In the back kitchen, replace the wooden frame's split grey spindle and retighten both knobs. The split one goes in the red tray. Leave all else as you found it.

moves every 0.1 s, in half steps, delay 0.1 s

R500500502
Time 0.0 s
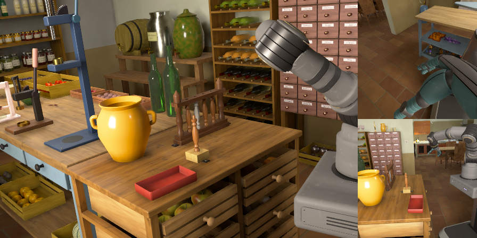C517 R602571552523572565582522447081t513490603i518589604m503590605e551530457

E510504
E534513
E568526
E601539
E624547
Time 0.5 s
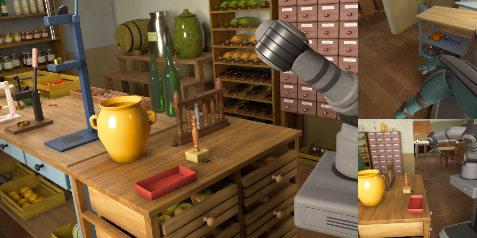C517 R602571552523572565582522447081t513490603i518589604m503590605e551530457

E631550
E619545
E592535
hold
hold
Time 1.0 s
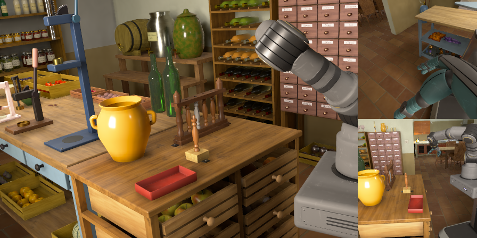C517 R602571552523572565582522447081t513490603i518589604m503590605e551530457

hold
hold
hold
hold
hold
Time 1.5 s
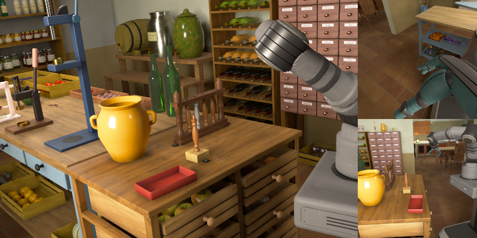C517 R602571552523572565582522447081t513490603i518589604m503590605e551530457

R500498500
R500486500e500486500
R501468502e500468500
R499450503e500452500
R501442502e500446500
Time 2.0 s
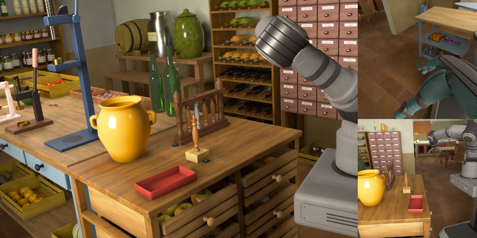C517 R602566552523572565582522448081t513490603i518589604m503590605e551525457

R500442500e500446500
R501452502e500448500
R499470503e500462500
hold
hold
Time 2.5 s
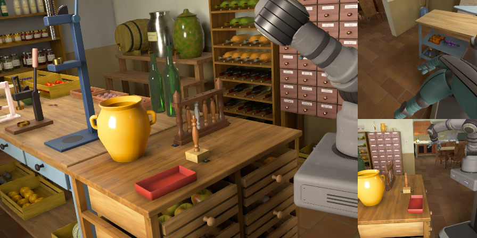C517 R602557552523572565582522448081t513490603i518589604m503590605e551516457

hold
hold
R497496502500496500500
R491494504498490501500
R480488506497478499500
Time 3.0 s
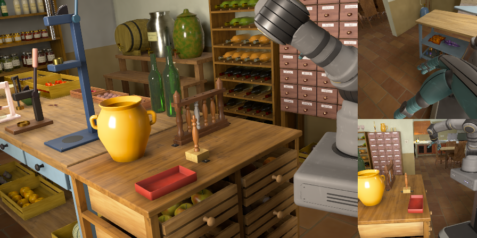C517 R602557552521572566583522449081t513490603i518589604m503590605e552516457

R469482508497466499500
R456476510496454498500e523486458
R446470509496444498500e532484450
R436466509495432496500e542480444
R428462507496422493500e556476439
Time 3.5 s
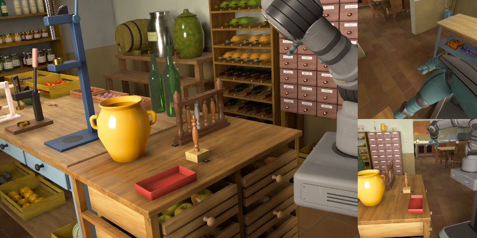C517 R591551554498574567596519481081t513490603i518589604m503590605e558512447

R423462503497414488500
R417464497497410485500
R413466492500404481500
R413470488503402479500
R414478485507400474500
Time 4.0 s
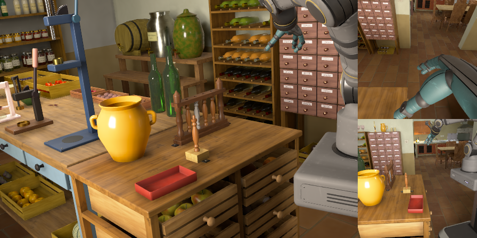C517 R572544552465578552587508548081t513490603i518589604m503590605e575505435

R415486480509400470500
R415494477512400468500
R417502473516402466500
R419510472520406465500
R424518471525412465500
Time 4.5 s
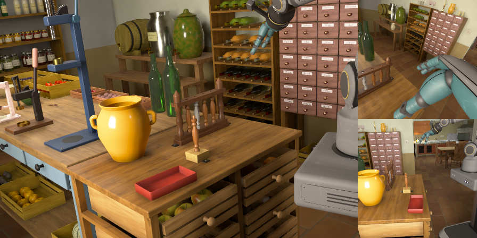C517 R551543545455585527523482596081t513490603i518589604m503590605e598499435

R427526469527418465500
R431530469528424467500
R437534467530430468500
R442536467529436471500
R447536468527442472500
